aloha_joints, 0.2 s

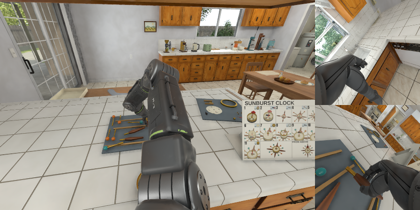R joints -27 117 -29 78 103 -67 134, 260 -696 76, 1 0 -100, -83 -56 0, 18, tips 13 23 104, 21 53 106, 6 53 105, -8 34 49, -17 32 46. L joints -2 119 25 105 108 -68 27, 466 359 390, 0 0 -100, -100 0 0, 81, tips 13 10 103, 18 -89 104, 3 -90 105, -11 -90 102, -24 -88 86. Torso joints 796. Base. Head -77 30. Camera 72 -89 571, 19 -85 -50, -98 -22 0
[-0.036, 2.076, 0.431, 1.835, 1.886, -1.185, 0.476, 1.00, 0.013, 0.010, 0.103, 0.018, -0.089, 0.104, 0.003, -0.090, 0.105, -0.011, -0.090, 0.102, -0.024, -0.088, 0.086, -0.477, 2.046, -0.511, 1.365, 1.802, -1.173, 2.332, 0.22, 0.013, 0.023, 0.104, 0.021, 0.053, 0.106, 0.006, 0.053, 0.105, -0.008, 0.034, 0.049, -0.017, 0.032, 0.046, 0.796, 0.000, 0.000, 0.000, -1.347, 0.522]

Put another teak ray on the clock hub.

[-0.036, 2.076, 0.431, 1.835, 1.886, -1.184, 0.476, 1.00, 0.013, 0.010, 0.103, 0.018, -0.089, 0.104, 0.003, -0.090, 0.105, -0.011, -0.090, 0.102, -0.024, -0.088, 0.086, -0.307, 2.165, -0.691, 1.632, 1.646, -0.989, 2.271, 0.04, 0.015, 0.041, 0.099, 0.019, 0.043, 0.103, 0.005, 0.045, 0.102, -0.008, 0.034, 0.049, -0.017, 0.032, 0.045, 0.796, 0.000, 0.000, -0.001, -1.346, 0.522]
